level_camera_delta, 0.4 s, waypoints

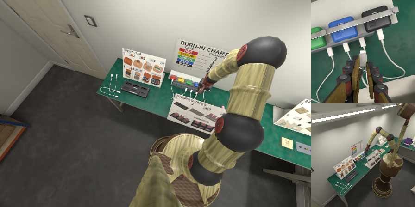R 384 920 475, 7 98 17, 82 4 -57, 11. Base. Camera 1093, 0 93 36, 100 0 0

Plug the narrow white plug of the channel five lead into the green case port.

R415519548481473505489 B500500500
